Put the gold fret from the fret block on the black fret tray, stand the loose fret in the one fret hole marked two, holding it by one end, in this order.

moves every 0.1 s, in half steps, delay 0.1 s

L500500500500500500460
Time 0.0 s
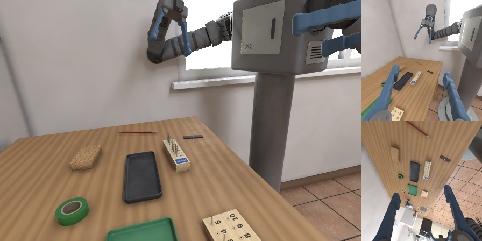C520 R494496428492585448580536548124e472500513 L560495347436523573576528558124e643540341

L490508503498502498460
L473522508496504496460
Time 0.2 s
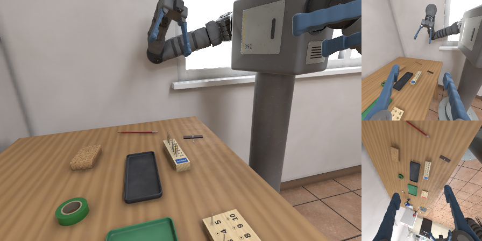C520 R494496428492585448580536548124e472500513 L560495347436523573576528558124e643540341

L449544516492506493500
L428564523489508491460
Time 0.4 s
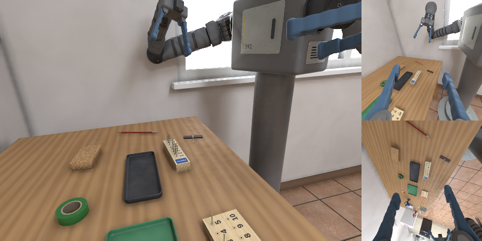C520 R494496428492585448580536548124e472500513 L558497348437525574578528556110e643539340

L412578530487510489460
L401586533485512489460e453498481
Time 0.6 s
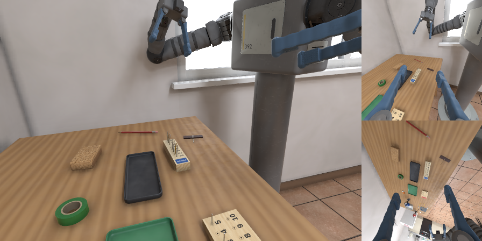C520 R494496428492585448580536548124e472500513 L551503350440529575580527553083e642539339

L395592537485512489460e441500480
L395594539483512487460e433500479
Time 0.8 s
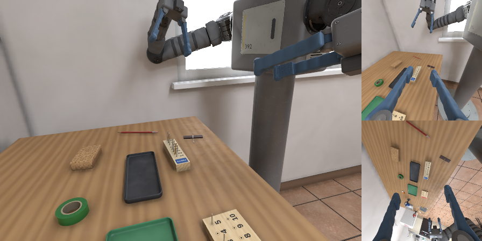C520 R494496428492585448580536548124e472500513 L542511354445534576583527549036e638538337

L395596539483512487500e427498481
L397596537483512487500e421498484
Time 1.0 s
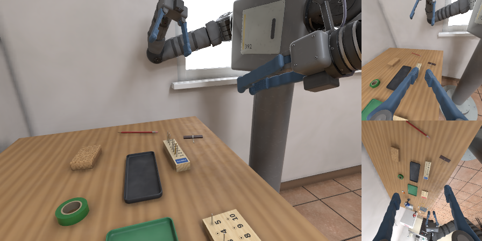C520 R494496428492585448580536548124e472500513 L533519357449540576586525544009e632538335

L397596539483512487500e414500490
L399596541483512487500e410500496
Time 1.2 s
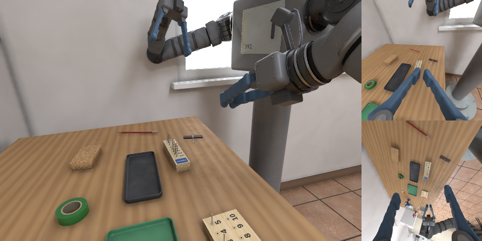C520 R494496428492585448580536548124e472500513 L524527361454546576589524539009e625538334

L401598543483512487500e406502501
L403598543483512487500e405502507
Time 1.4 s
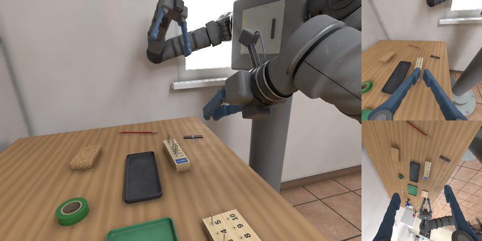C520 R494496428492585448580536548124e472500513 L516536364460551576592522534009e617538333

L411594544485512489500e409502514
L423588545485510489500e419502518
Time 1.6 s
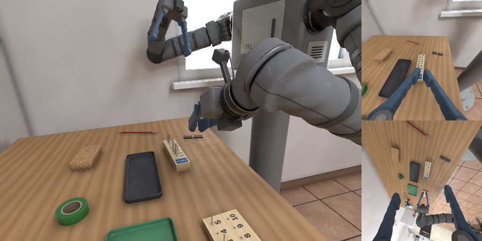C520 R494496428492585448580536548124e472500513 L507545368465556575594520529009e609538333

L443574540487508491500
L462556531490506493500
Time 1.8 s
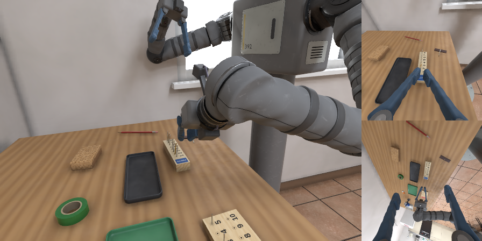C520 R494496428492585448580536548124e472500513 L501552372470560574595518525009e601538335

L480534521
L491516511
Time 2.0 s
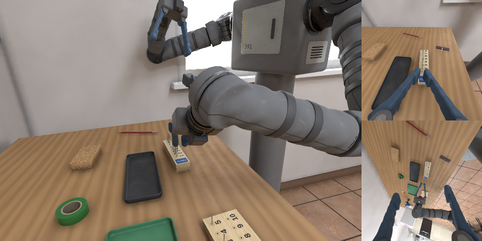C520 R494496428492585448580536548124e472500513 L498557375473562573596516522009e596538336

L498506504
L500502500498500500500
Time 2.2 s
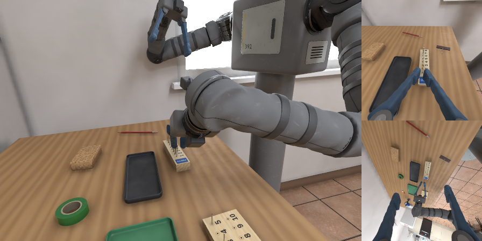C520 R494496428492585448580536548124e472500513 L497558376473563573596516522009e595539337

hold
hold
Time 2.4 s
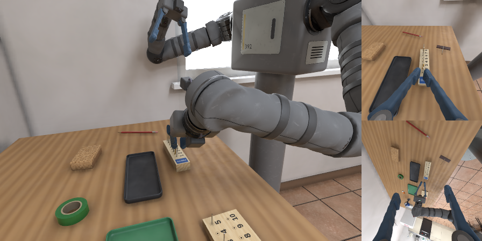C520 R494496428492585448580536548124e472500513 L497558376473563573596516522009e595539337

hold
L497500520500498500500
L493504540500496500500
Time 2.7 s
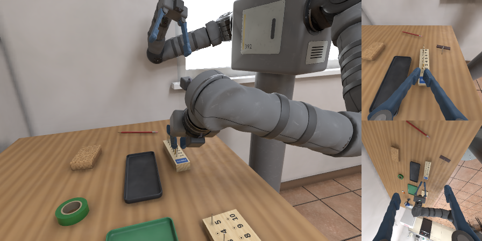C520 R494496428492585448580536548124e472500513 L497558376473563572596516522009e595538337

L490510555
L488514555500496500500e496528532
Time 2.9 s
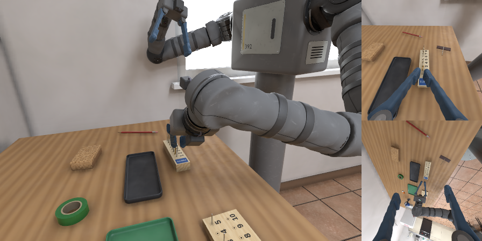C520 R494496428492585448580536548124e472500513 L497558379472563572596516523009e595540338

L491518545e496526532
L492520533e498522526
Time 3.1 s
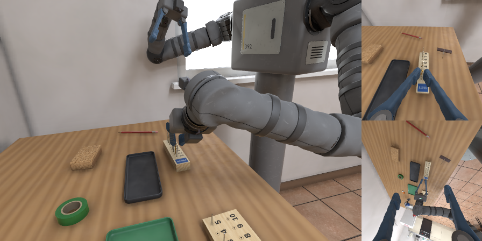C520 R494496428492585448580536548124e472500513 L496560384472564572596516524009e594542341

L493522520500498500500
L495520512
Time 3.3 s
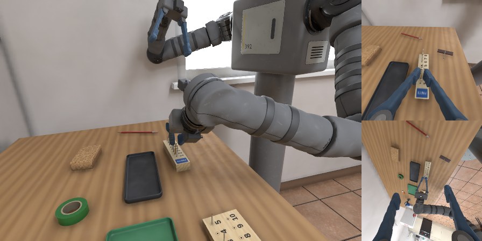C520 R494496428492585448580536548124e472500513 L495561387471564572596516524009e594544343

L496516506
L498512502
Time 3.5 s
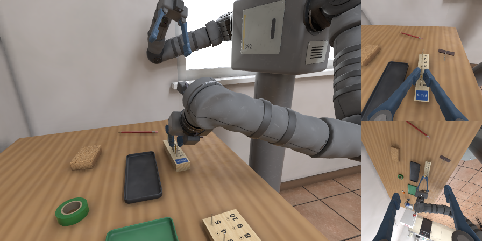C520 R494496428492585448580536548124e472500513 L495563388471563571595516525009e594545344

hold
hold
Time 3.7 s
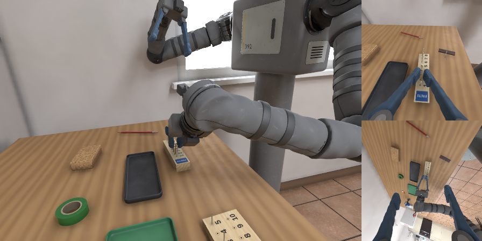C520 R494496428492585448580536548124e472500513 L494564389471563571595516525009e594545345

hold
L500500500500500500491
hold
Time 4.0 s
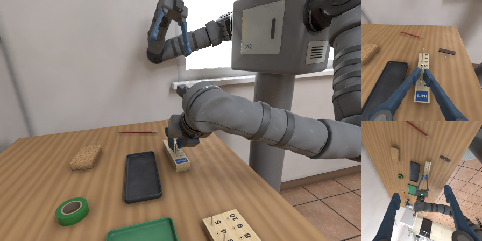C520 R494496428492585448580536548124e472500513 L494565388471563571595516525009e594545345

hold
hold
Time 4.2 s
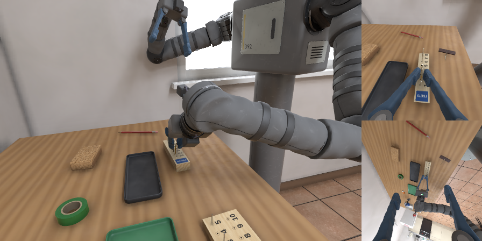C520 R494496428492585448580536548124e472500513 L494565389471563571595516525008e594545345

hold
hold
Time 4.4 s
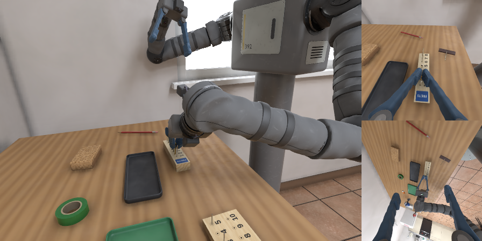C520 R494496428492585448580536548124e472500513 L494565389471563571595516525001e594545345

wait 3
L500496500
L500494500
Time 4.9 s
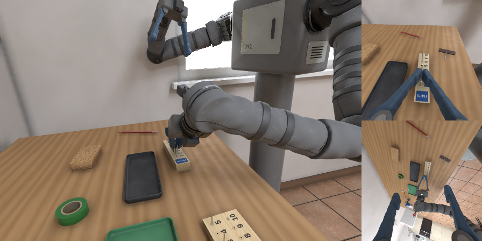C520 R494496428492585448580536548124e472500513 L494565389471563571595516525001e594545345

L500494500
hold
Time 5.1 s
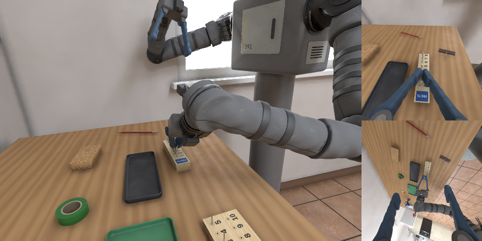C520 R494496428492585448580536548124e472500513 L494564389471563571595516525001e594545345

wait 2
L500494500
L500488500
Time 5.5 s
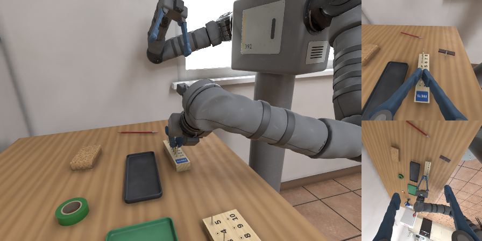C520 R494496428492585448580536548124e472500513 L494564389471563571595516525001e594545345

L500478500
L500472500
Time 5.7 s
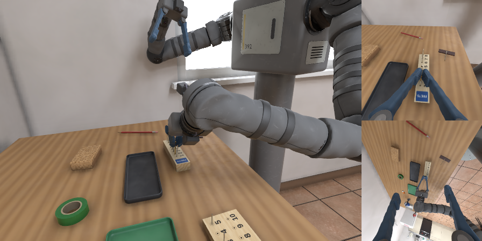C520 R494496428492585448580536548124e472500513 L494563389470563571595516525001e594545344

L500462500
L500456500
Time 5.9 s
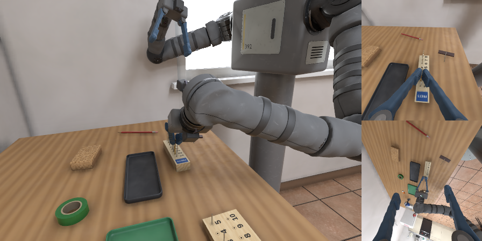C520 R494496428492585448580536548124e472500513 L494561388470564571595516525001e593544344

L498454498490500497500
L494458494480500495500
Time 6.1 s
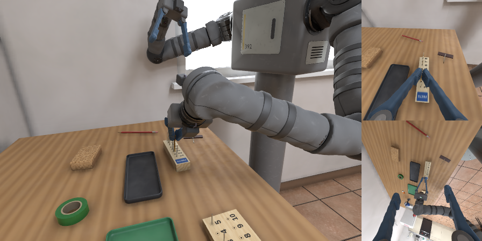C520 R494496428492585448580536548124e472500513 L494557388470564571595516525001e593543342

L483464485465500487500e444444466
L468468474453498485500e420422462
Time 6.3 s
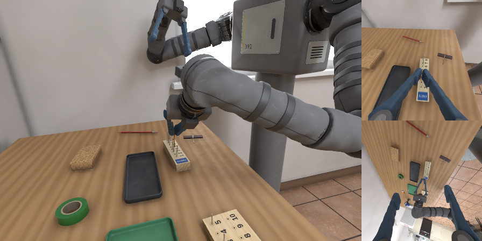C520 R494496428492585448580536548124e472500513 L494553388471567568596516524001e590540340

L453484463443498480500e404402463
L443504454437498480500e400384465
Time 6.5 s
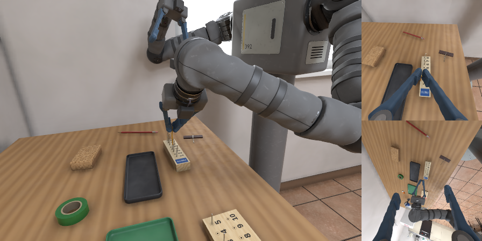C520 R494496428492585448580536548124e472500513 L492550386474577559596515522001e584534337

L442524448435498479500e402376475
L444536448435496479500e403376489
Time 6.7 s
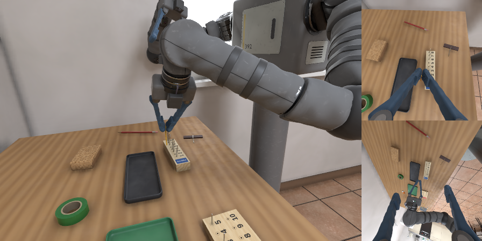C520 R494496428492585448580536548124e472500513 L487550383479588544597513520001e575524334

L447544450435496479500e403384509
L451550454435496479500e400392531
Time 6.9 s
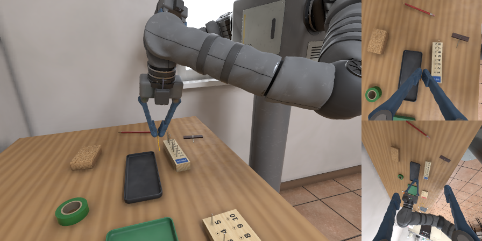C520 R494496428492585448580536548124e472500513 L482553378485596525598511518001e567513333

L455556455433498479500e398404553
L461560459435498477500e398418575
